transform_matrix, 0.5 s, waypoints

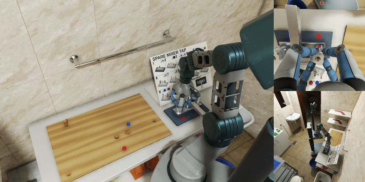R 214 -371 105, 0 0 -100, 97 25 0, 30, tips 0 -25 157, 23 0 157, 0 23 157, -27 0 157. Base. Camera 55 463 916, 34 -66 -67, -88 -47 2
matrix: -0.248 0.969 -0.002 0.214 0.969 0.248 -0.003 -0.371 -0.002 -0.003 -1.000 0.105; gripper: 0.030; thumb: 0.000 -0.025 0.157; index: 0.023 0.000 0.157; middle: 0.000 0.023 0.157; ring: -0.027 0.000 0.157
base: 0.000 0.000 0.000

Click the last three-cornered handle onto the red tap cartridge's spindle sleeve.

matrix: -0.234 0.972 0.003 0.214 0.972 0.234 0.002 -0.371 0.001 0.003 -1.000 0.108; gripper: 0.038; thumb: 0.000 -0.030 0.156; index: 0.028 0.000 0.157; middle: 0.000 0.029 0.157; ring: -0.031 0.000 0.157
base: 0.001 0.000 0.000
